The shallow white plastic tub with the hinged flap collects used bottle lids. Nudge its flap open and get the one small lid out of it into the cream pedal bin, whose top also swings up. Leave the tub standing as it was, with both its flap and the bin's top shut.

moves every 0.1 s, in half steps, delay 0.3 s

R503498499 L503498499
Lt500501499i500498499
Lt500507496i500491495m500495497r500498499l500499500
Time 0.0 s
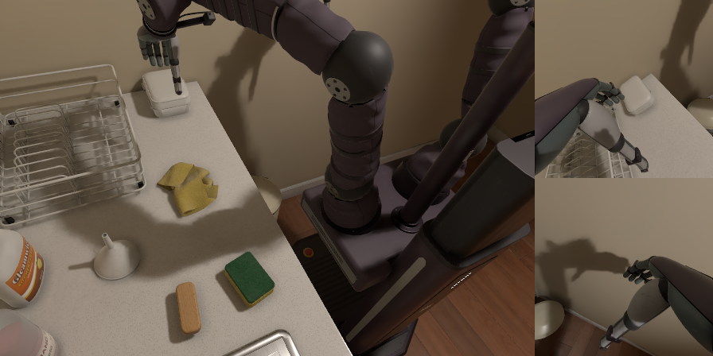C549 R545603513500600500456500590114t515476637i521609641m504609641r487610636l472611618e642557450 L449613428500600500544500410115t515524637i521391641m504391641r487390636l472389618e537559358

Lt500516491i500484490m500486492r500491495l499494497
Lt500519488i500483488m500482488r500487491l499490494
Lt500515487i500489490m500483487r500485489l498482486
Li500491493m500491492r500485488l498487490
Lt500503496i500495496m500495496r500489492l499491492
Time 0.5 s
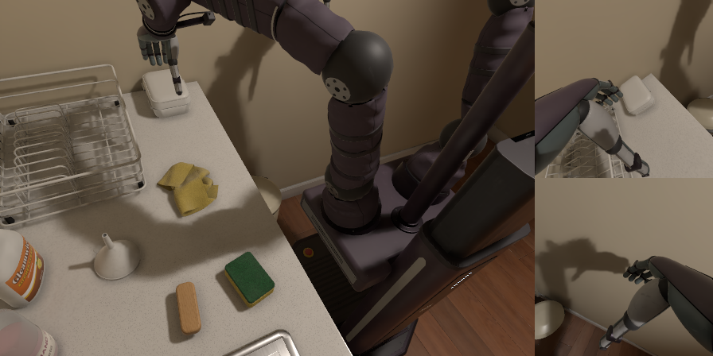C549 R545603513500600500456500590114t515476637i521609641m504609641r487610636l472611618e642557450 L449613428500600500544500410115t515537631i521378633m504381635r487384633l471386616e537559358

Lm500498498l499495495
hold
hold
Re494496484 Ll500499499
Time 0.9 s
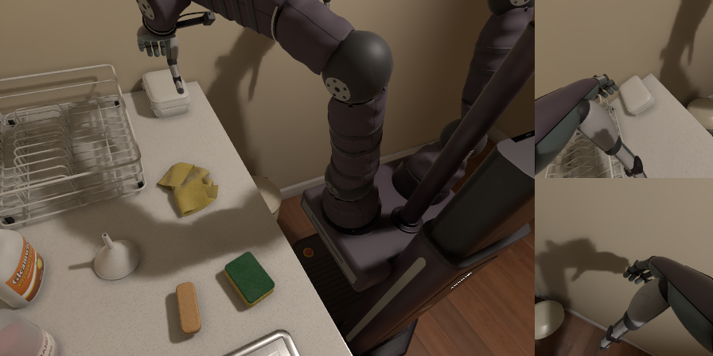C549 R545603513500600500456500590114t515476637i521609641m504609641r487610636l472611618e642557450 L449613428500600500544500410115t515548620i521367624m504368624r487366619l469369603e537559358

Re489494475
R503498497e486492469
Re485494471
Re483494470
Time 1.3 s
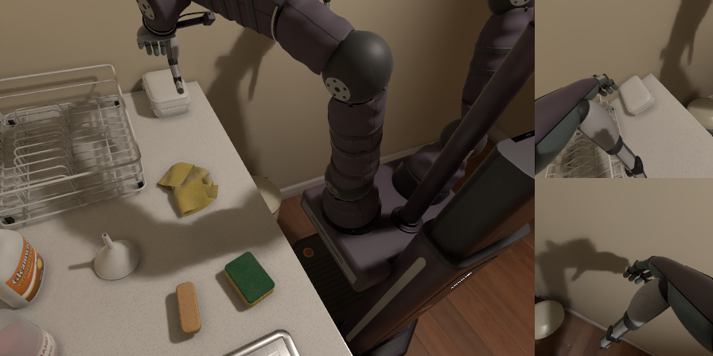C549 R545603513500600500456500590114t515476637i521609641m504609641r487610636l472611618e641557448 L449613429500600500544500410115t515548620i521367623m504367623r487366619l469366600e537559358

Re481496469
Re479496468
Re479496468
Re478496468
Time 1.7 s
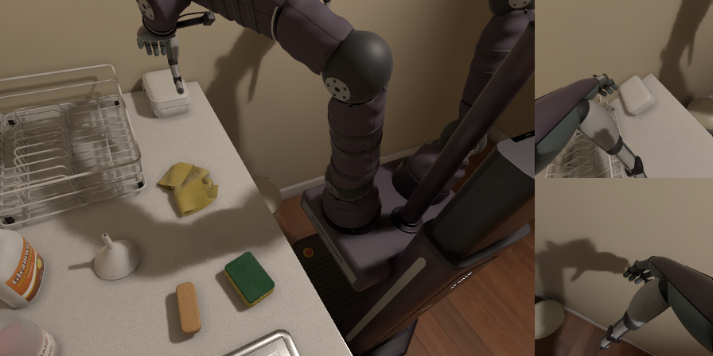C549 R545603513500600500456500590114t515476637i521609641m504609641r487610636l472611618e639556444 L449613428500600500544500410115t515548620i521367623m504367623r487366619l469366600e537559358

Re474498466
Re472500465
Re468500463
R501498498501500503500t500504502i500495500m500495500r500495500l500496502e474500466 L504498500499502502500t500495505i500505505m500505505r500506505l501506506
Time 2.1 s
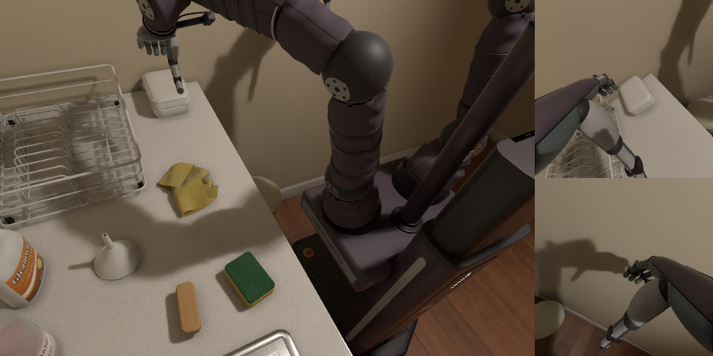C549 R545603513500600500456500590114t515476637i521609641m504609641r487610636l472611618e635555437 L449613428500600500544500410115t515548620i521367623m504367623r487366619l469366600e537559358

R495502496502498505500 L503498503499506502500
R484508491506494511500i500495500m500495500r500495500 L499502511500514504500i500505504m500505504r500506504l501505505
R469516486511488518500t500504501i500499500m500499500r500497500l500498501 L495506520499522506500i500506504m500505504r500505504l501504504
R453522478514484526500t500508502i500498500m500499500 L492510527498532510500m500505504
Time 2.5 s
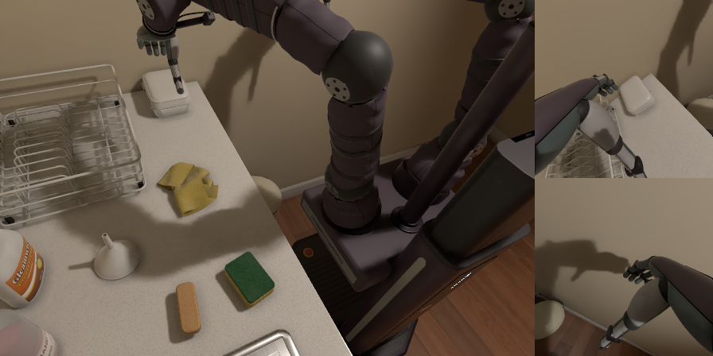C549 R545603513500600500456500590114t515478638i521606641m504606640r488607636l472608620e630555431 L449614428500600500544500410115t515545623i521369626m504369626r487369622l469370604e537559358

R444526474518480533500t500501500i500499500m500499500 L492512532497538512500t500499501
R436530471518478537500 L491514533497542512500t500497502i500501501r500501501
R436532471518478537500m500499500 L490514535497544512500t500499500
R435534470518478537500 L490514535496544514500t500495503i500504502m500502501
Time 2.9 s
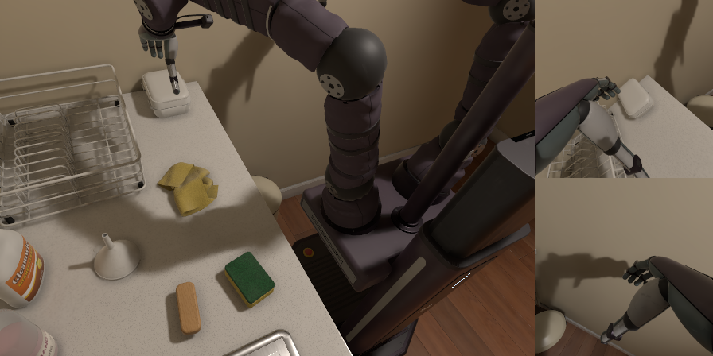C549 R539605511491599505451491587105t515483640i521603641m504604641r488603636l472606621e633555430 L448615431497600499533500406115t515543626i521376631m504375631r487375626l470375608e535559361

R434534472518478537500 L490516535496546514500t500499501i500501500m500501500
R434532472519478540500 L490516535496544514500t500495503i500503501m500501500
R436532472519478540500 L489516534497544512500t500501500i500498499m500498499
R436530472519478540500e406538437 L489514534497544512500t500501500
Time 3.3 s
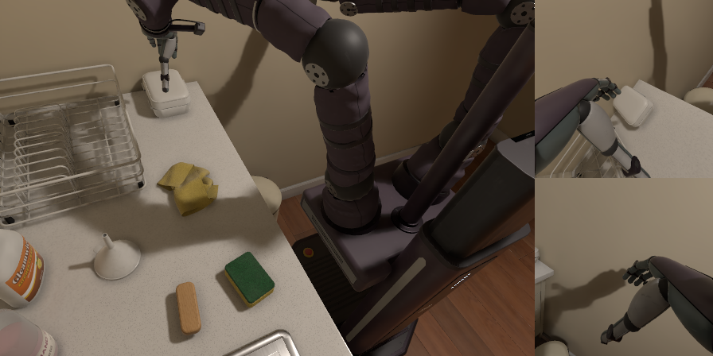C549 R525612506466593513444469577106t515482639i521603641m504603640r488603636l472606621e630555421 L445618438488599499504499400115t515539628i521379633m504378632r487376627l470375609e529560370

R436532472520478538500 L489514534497544512500m500499500
R435532474520478538500 L490514535496544514500i500499500
R435534474518478537500 L490516535496544514500
R432534475517478539500 L489516534497544512500
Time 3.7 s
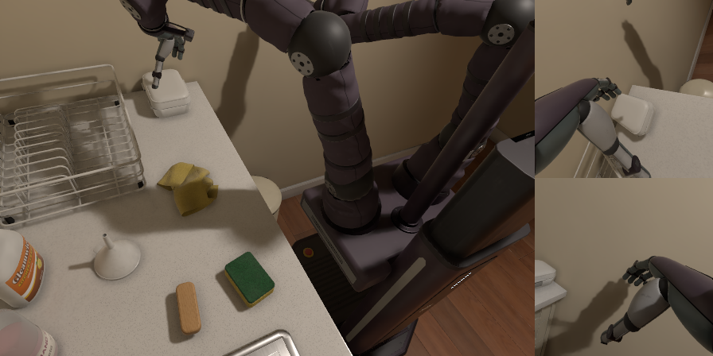C549 R512617501444581517444448564106t515482639i521603641m504603640r488603636l472606621e615561410 L442621444480598501478496403115t515538629i521377632m504376631r487376627l470375609e524561379

R432536475517478539500 L489516534497546512500
R432536475520478538500e402570512 L489516534497544512500
R432536475520478538500e403576519 L489516533496544514500
R432536475520476538500e407582525 L489514533496544514500
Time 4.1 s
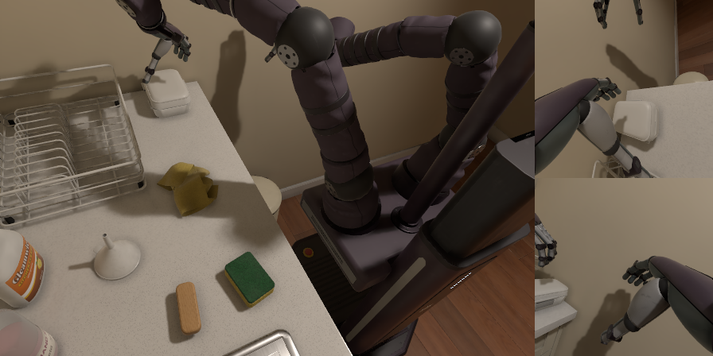C549 R499622497426565517450429550106t515482639i521603641m504603640r488603636l472606621e599570408 L440624451474596505453492412115t515539629i521377632m504377632r487376627l470375609e519564387

R431538477518476537500e413586537 L489514533496544514500
R431538477518476537500e419590542 L489516534497544512500
R429536476517478539500e424596546 L489516534497544512500
R431534477518478537500e432598548 L488514532497544512500
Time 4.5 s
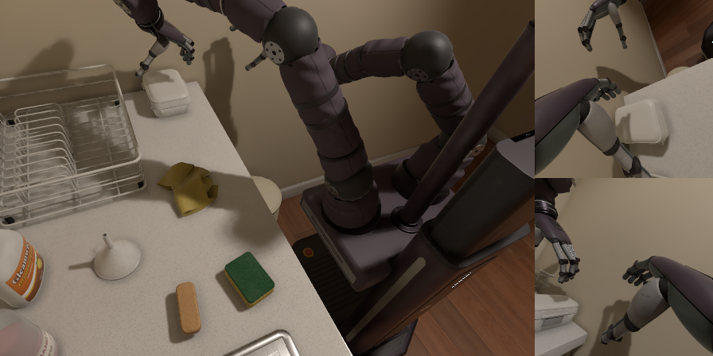C549 R486628493411545513462414535106t515482639i521603641m504603640r488603636l472606621e582584412 L437627457468594510432485428115t515539629i521377632m504377632r487376627l470375609e514568395

R435534479516480536500 L488512530497540512500
R447528482514482531500 L490510526498534510500
R462520487510488522500 L493508519498524508500
R478512490507492514500 L499504511499516506500
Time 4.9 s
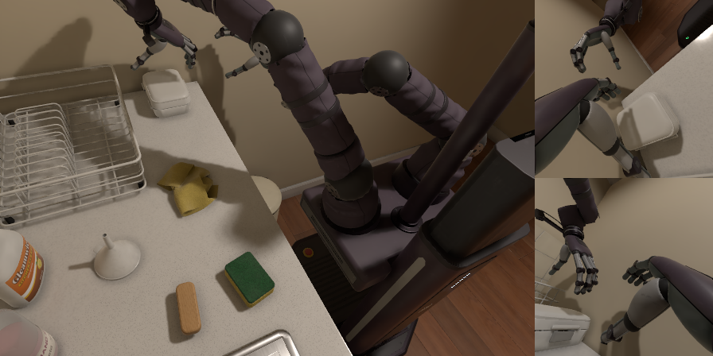C549 R473633489403523504478405521106t515482639i521603641m504603640r488603636l472606621e570600420 L434630464466592517417479449115t515539629i521377632m504377632r487376627l470375609e509573402

hold
hold
L503498499500500500500
hold
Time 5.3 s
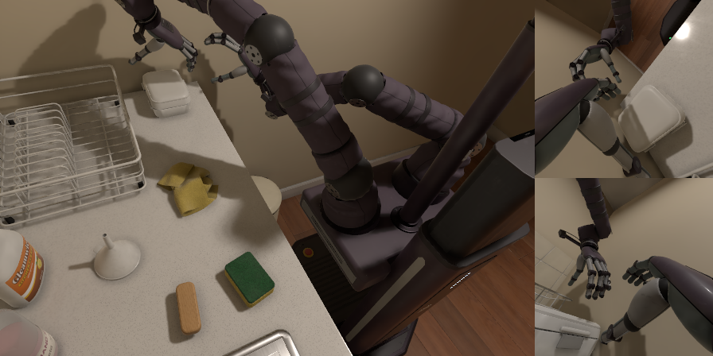C549 R466636486401511498489402514106t515482639i521603641m504603640r488603636l472606621e566609424 L433631467464591522411474462115t515539629i521377632m504377632r487376627l470375609e507576405

hold
hold
hold
R504496500 L505494498
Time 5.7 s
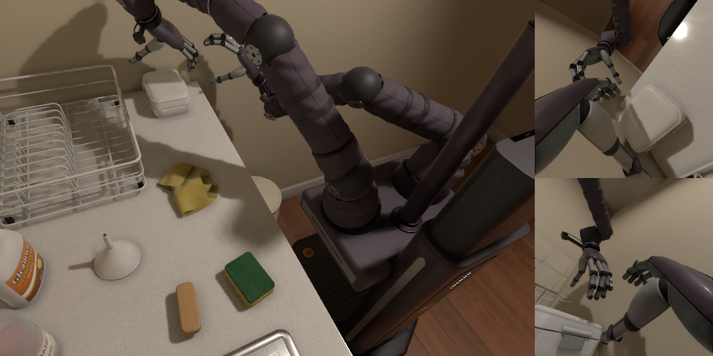C549 R465637486401510497490401513106t515482639i521603641m504603640r488603636l472606621e566609425 L433631467464591522411474462115t515539629i521377632m504377632r487376627l470375609e507576405

R505494498
hold
hold
hold
R501502494 L504506502
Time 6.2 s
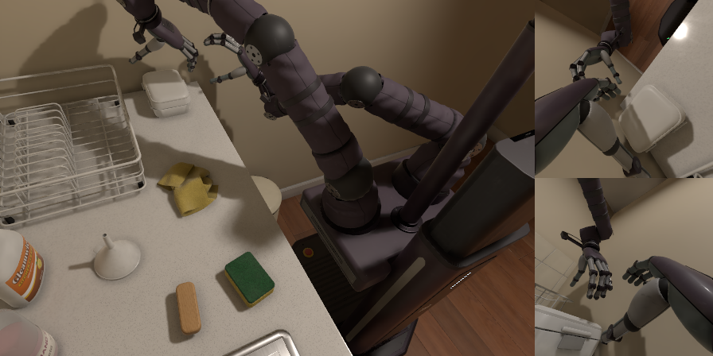C549 R466636486401510497490401513106t515482639i521603641m504603640r488603636l472606621e566608424 L433631467464591522411474462115t515539629i521377632m504377632r487376627l470375609e507576405

R497506483 L503518503
R492512470 L501536507
R489514462 L498552508
R488514464 L499560506
R491510472 L503562503
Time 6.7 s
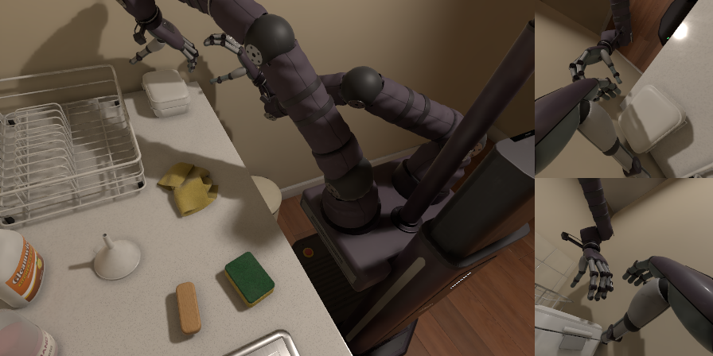C549 R465637484401510497490401513106t515482639i521603641m504603640r488603636l472606621e566609423 L433633468464591522411474462115t515539629i521377632m504377632r487376627l470375609e507576405

R497504483 L504558502
L503556499
R502498496 L503546499
L503534499
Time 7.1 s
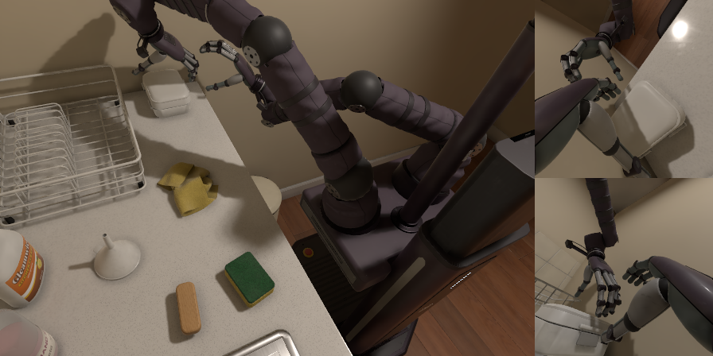C549 R463640479401510497490401513106t515482639i521603641m504603640r488603636l472606621e566609421 L432644469464591522411474462115t515539629i521377632m504377632r487376627l470375609e506577406

L503516499
hold
hold
hold
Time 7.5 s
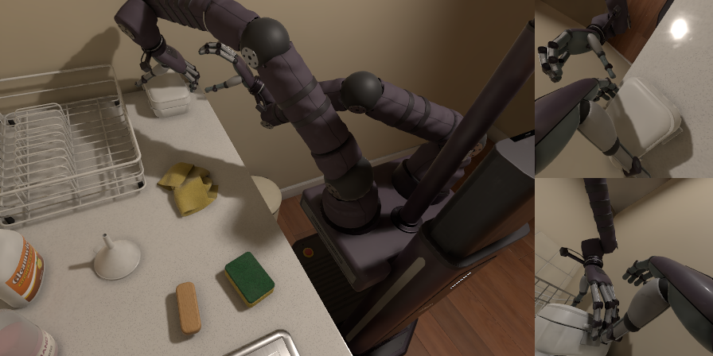C549 R463640478401510497490401513106t515482639i521603641m504603640r488603636l472606621e566609421 L432652469464591522411474462115t515539629i521377632m504377632r487376627l470375609e505578406

Lt500490507i500512508m500512508r500512508l501512508
Lt500488508
Li500513506m500513506r500513506l501511507
Lt500491504i500501500m500506502l501508505
L503498499t500497502m500505501r500505501l501503502
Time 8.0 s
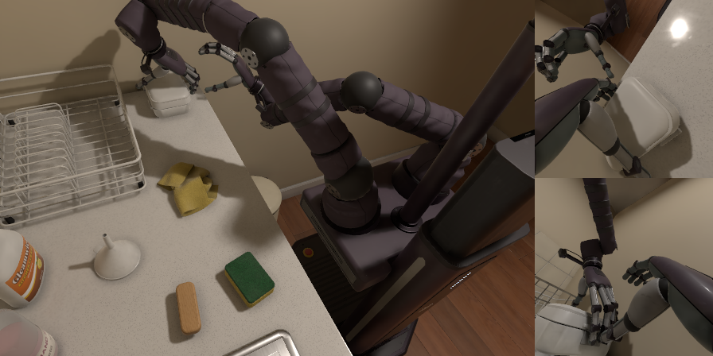C549 R463640478401510497490401513106t515482639i521603641m504603640r488603636l472606621e566609421 L432652469464591522411474462115t515531634i521383637m504383637r487382632l471383614e505578406

Lt500493503i500503501m500501500r500504500l501503502
Lt500481506i500512503m500505500r500503501
Lt501468508i499518503m500509500r500505501
Lt501464508i499519503m500511501r500506501
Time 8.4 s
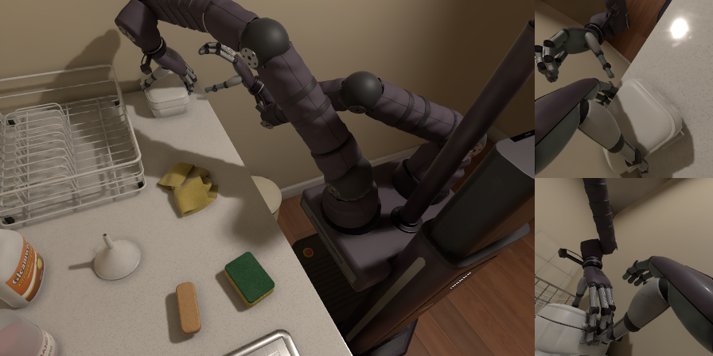C549 R463640478401510497490401513106t515482639i521603641m504603640r488603636l472606621e566609421 L432652469464591522411474462115t515526637i521387639m504390640r487391636l472391619e505578406

Lt502463509i499522503m500514501r500505501
Lt502466509l500503501
Lt502466509r501506501
R500498496
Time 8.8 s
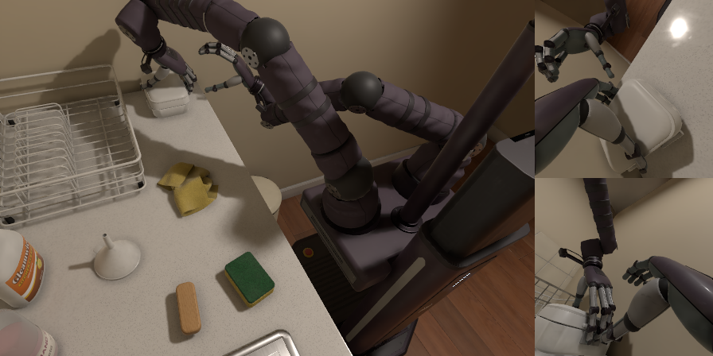C549 R463640478401510497490401513106t515482639i521603641m504603640r488603636l472606621e566610421 L432651469463591521411473462115t514524636i521389640m504391640r487391636l472393620e505578406

R494500489 Lt501464507i500522503
R485504480
R475506469e495516487
R472508465e494518484
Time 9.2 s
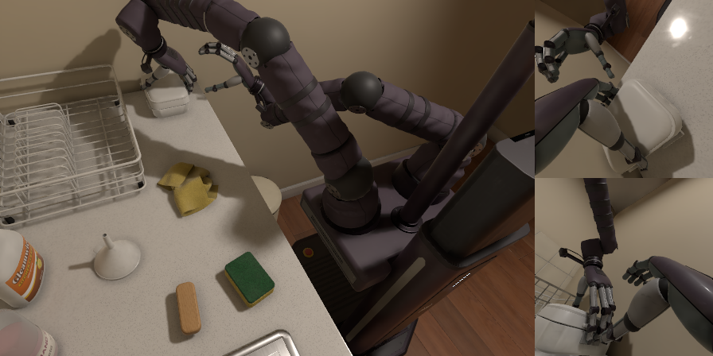C549 R463640478401510497490401513106t515482639i521603641m504603640r488603636l472606621e566610420 L432651469464591522411473462115t515524638i521390640m504392641r487392636l472396621e505578406

R475506469
R485504480
R493500490
hold
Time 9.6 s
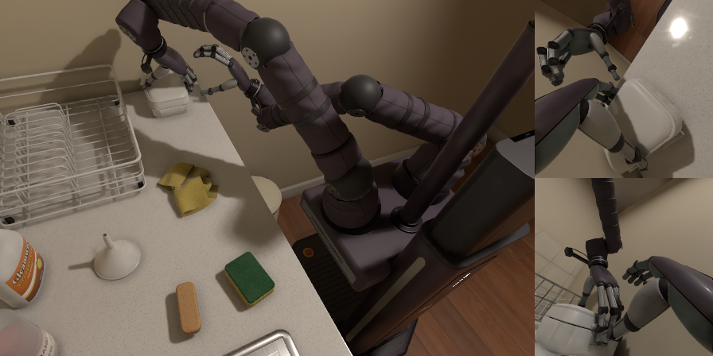C549 R458641473401510497489401513106t515482639i521603641m504603640r488603636l472606621e565612418 L432651469464591522411473462115t515523638i521390640m504392641r488392636l472396621e505578406

hold
hold
R489498495 L503504499
R475498488 L503506499
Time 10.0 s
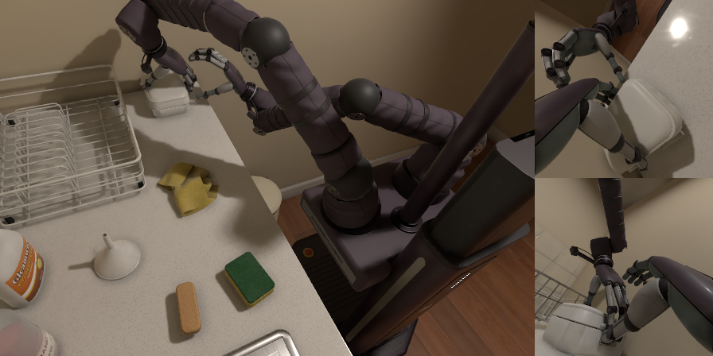C549 R456642471401510497490401513106t515482639i521603641m504603640r488603636l472606621e565612418 L432651469464591522411473462115t515523638i521390640m504392641r488392636l472396621e505578406

R466498484500498500500 L503508499
R465498486 L504512500
R469496501 L506516501
R471492515 L508518502
R476484518 L509522504
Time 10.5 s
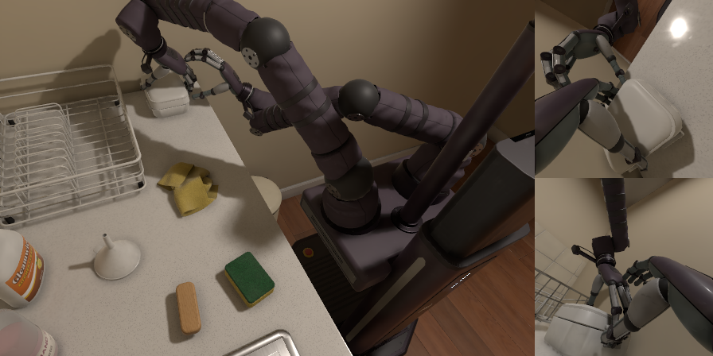C549 R452642470401510497489401513106t515482639i521603641m504603640r488603636l472606621e564614419 L432652469464591522411473462115t514524638i521390640m504392641r488392636l472396621e505578406

R481474513t500502501m500497501 L512524503t502460508i500522503m501512500
R487466505t499504502i498497501 L514526504
R491460500m500497501 L516528503
R495456497t498513505e506484492 L515530505
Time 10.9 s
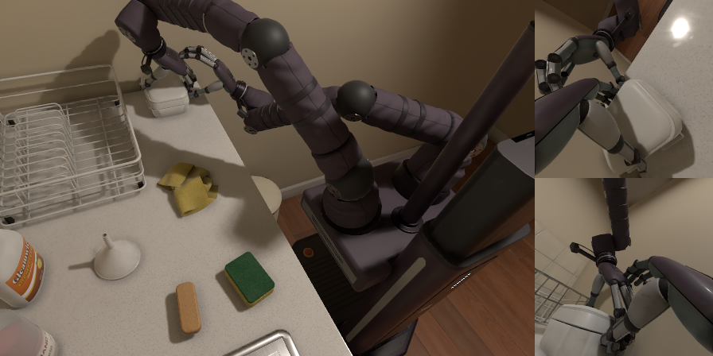C549 R448640471401510496490401513112t516477638i522605640m504604640r488603636l472606621e564616422 L432652469465591521411475461115t512526636i520392640m503394640r487394636l472396621e505578407

R498454499t498519507m500499500 L515532505
R499458497t499524509i500501500m500501500 Lt505457510r500503500
Rt497527510
Rt497526508
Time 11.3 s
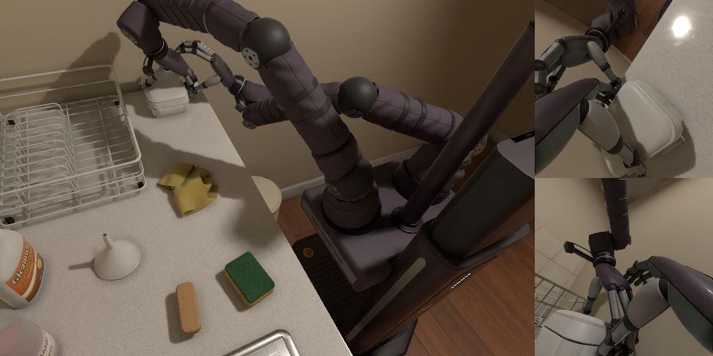C549 R447636472401512496488402514114t516465632i521601641m504601641r488603636l472606621e565613421 L433653469463590523412474461115t510529635i519394641m503396640r488396637l472396621e506577406

Rt497527508
Rt496528507 Lt505457510r500504500
Rt496527506m500501499
Rt496528506
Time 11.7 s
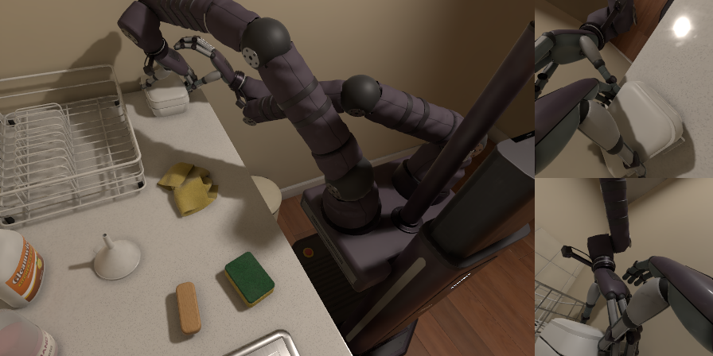C549 R447633472401513496487402514114t517473637i521602641m504602641r488603636l472606621e565611420 L433653470464591522412474460115t510530635i519395641m503396640r488397636l472396621e505578406

R496486500t496527506 Lt504466510i501513502m501506501
R502494496t496527505 L509526500t501488505i501505501m500502500r500501500
R510506493t497528506 L505520498t500501500i500499500m500499500r500499500l500499500
R520518496501504507500 L502510496t501503499i501496500m500496500r500496500l500497499
R529528500502506505500t498522504 L498500495t501504498i502494499m500494500r500494500l500497499
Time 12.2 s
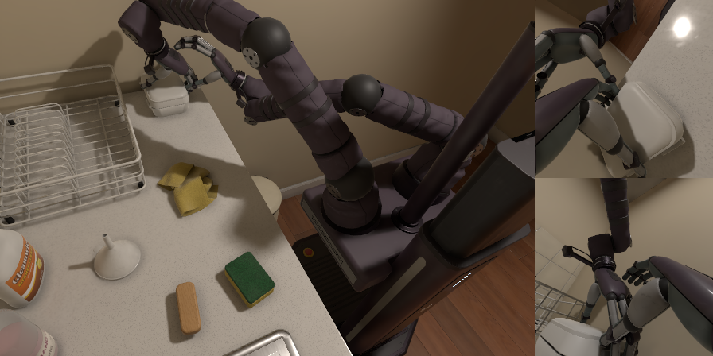C549 R448634472401513496486402514108t515479639i521602641m504603640r488603636l472606621e565611420 L434653470464591521412475460115t509531634i518396641m503397640r488397636l472396621e505578406

R532530506502506505500t498515502 L498494495t504508495i504490495m501488496r500486495l499488493
R534530513501506503500t498506501 L496490494t505508495i504491495m501488495
R526522514t497497500 Lt505502499i505493496m501493497
Rt496491499 Lt503496502i505497498l499496497
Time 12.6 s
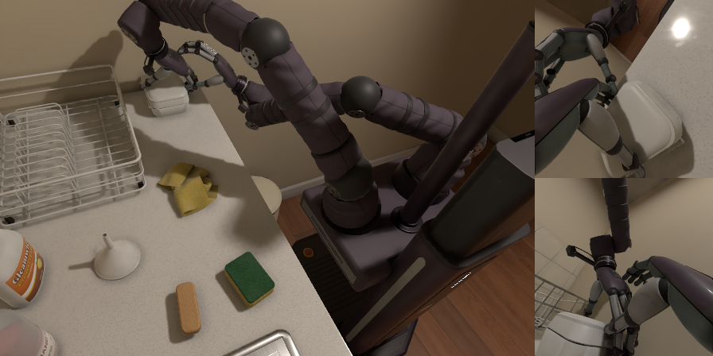C549 R450637471401512498488402514091t515496643i521602641m504603640r488603636l472606621e565612419 L433653470464591521412474461115t509532634i517389640m503393640r488394636l472393620e505578406

Rt495488497 L499494497t501496503
Rt495487496 L496496500500500500500i503501501l500497498
Rt495487496 L494496504t500497501i502502501l500497498
R504498502t496489497 L494498508i501503502l500497498
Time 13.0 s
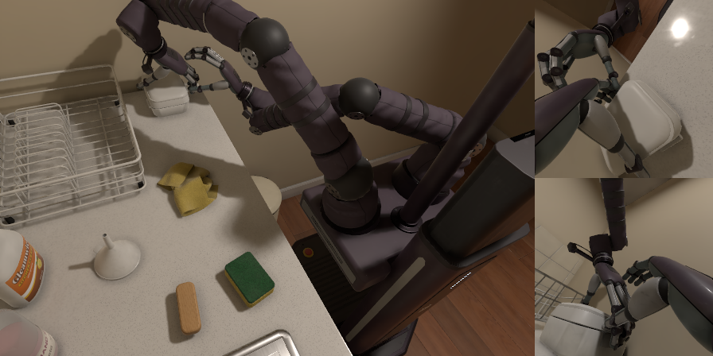C549 R454642472401511500490402514090t516498644i521602641m504603640r488603636l472606621e565613419 L433652469464591521411474462115t515536631i521379634m504382636r488382631l471384615e505578406

Rt500493498 L497498507500500500500i499503502
Rt503498500 Li498502501
hold
hold
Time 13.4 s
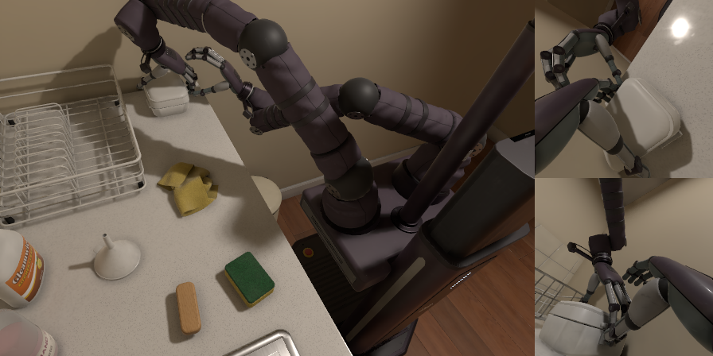C549 R454642473401511501489402514106t511482639i521602641m504603640r488603636l472606621e565613419 L431652470464591521412474461115t515532633i523381635m504382636r488382631l471381613e504580408

Lt500492505i499510505m500511505r500510505l501511507
Rt501500500 Lt500490506i499511505m500513505r500512505
Li500506502m500511503r500511503
Lt501498501i500499500m500499500r500503500
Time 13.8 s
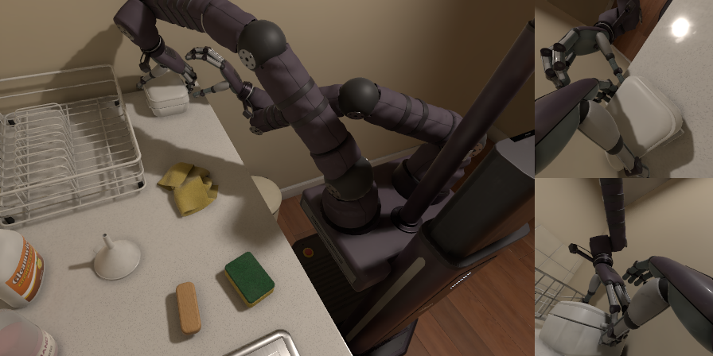C549 R454642473401511501489402514106t514481639i521602641m504603640r488603636l472606621e565613419 L431652470464591521412474461115t515532633i522383636m504383636r488382632l471381613e504580408

Lt501486505i500504501m500500499r500501500
Lt500473507i499512502m500505500r500503501
Lt500463508i499519503m500510501r500506501
Lt500466507m500511501
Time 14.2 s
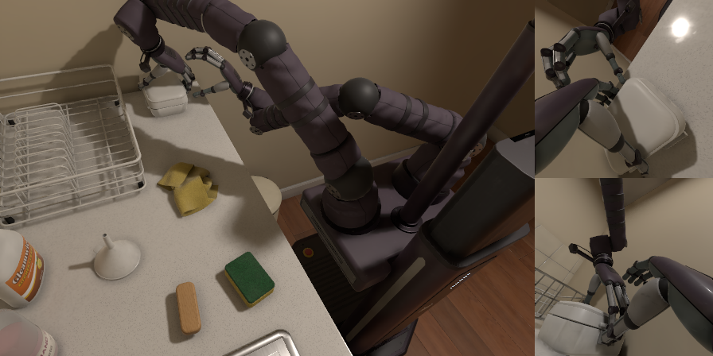C549 R454642473401511501489402514106t515481639i521602641m504603640r488603636l472606621e565613419 L431652470464591521412474461115t515527636i521389639m504391640r488393635l472391620e504580408

Lt500464507i500523504m500514501l500504501
L504502500t500467507i500521503
Lt501465507i500521503
L503502499t501463508i500522503
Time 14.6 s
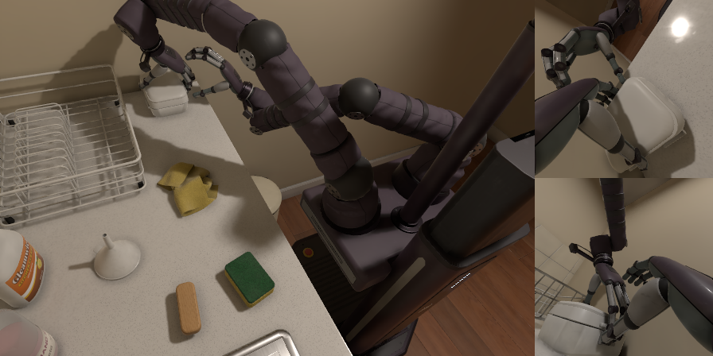C549 R454642473401511501489402514106t515481639i521602641m504603640r488603636l472606621e565613419 L431652470464591521412474461115t514524638i521390640m504392640r487392636l472393620e504580408

hold
hold
hold
hold
hold
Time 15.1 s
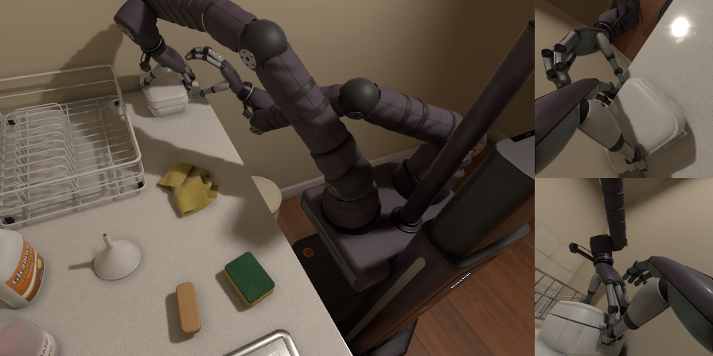C549 R454642473401511501489402514106t515481639i521602641m504603640r488603636l472606621e565613419 L431651470463591521412473461115t514524637i521390640m504392640r487393636l472396621e504579408

hold
R488498497 L503504499t501464508i499521503
R474500495 L503506499
R463500494 L503510499
R463498494 L504512500
R470496499 L506516501
R473494505e493520510 L510518502
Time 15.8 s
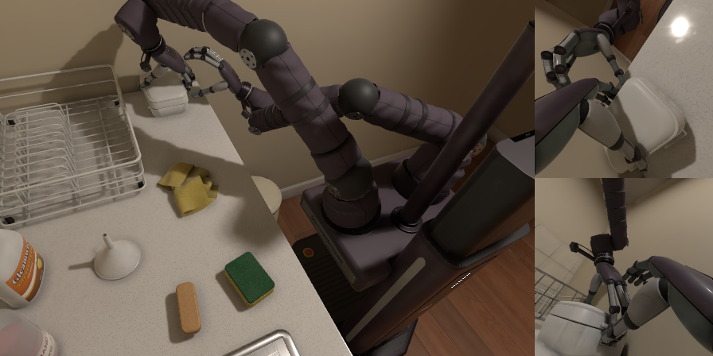C549 R451642472401511501489402514106t515481639i521602641m504603640r488603636l472606621e564615420 L431652470463591521412473461115t514524637i521390640m504392640r487393636l472396621e504579408

R478484505i500498501m500499501 L511522505t502461508
R480474504t500502501i499497501 L513524506
R485466500t499505502i499495501 L513526506t504461508m501511500
R489462499t498510504i500495501 L515528507
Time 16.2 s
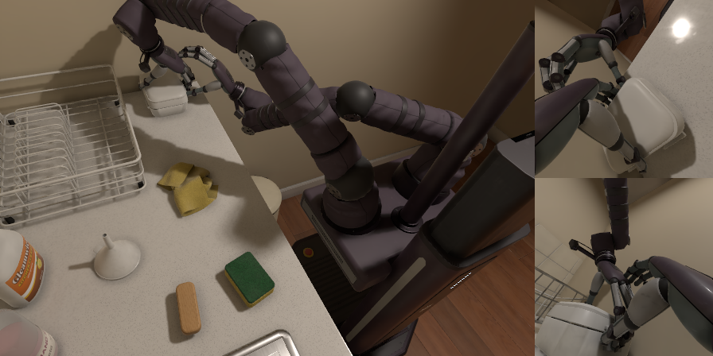C549 R447641473400509501491401514111t516478638i522606640m504603640r488603636l472606621e563617421 L431652470465591520412475460115t512526636i520391641m504393640r487393636l472396621e503580408

R493458497t499515506 L515530507t504459509i500519502r501505501
R495454497t499520507m501499500 L515532507
R497458497t501526510 L515532507
Rt502530511
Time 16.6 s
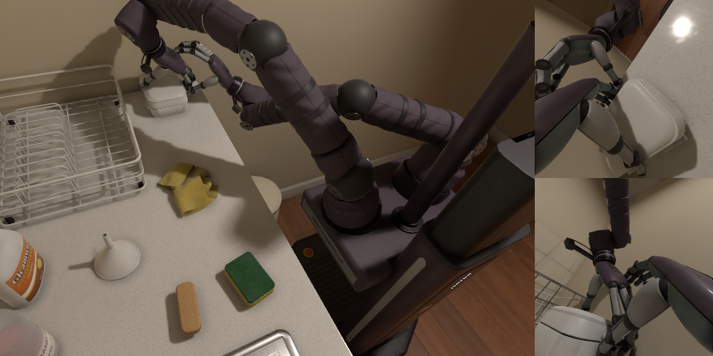C549 R445637473401512501488402514114t514467633i521601641m504603641r488603636l472606621e564614421 L431652470464591522412474460115t511528636i520394641m503395640r487395636l472396621e504579407

Rt503533511i500501500
Rt505538512m499501500
Rt506538511i500502500 Lt504459510i502516502r500503500
Rt506537510 L513532506
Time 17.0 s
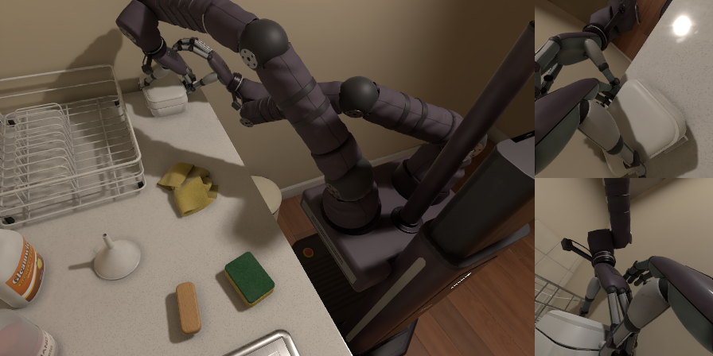C549 R445635474401513501487402514114t511465632i521600641m505602641r488603636l472606621e565612421 L432653470463590522412474460115t511529635i519395641m504396640r488397636l472396621e505579407

R492470494t506536509
Rt507536509 Lt504460510i502514502m500506501r500503500
Rt507538509 Lt504461510
Rt508539509
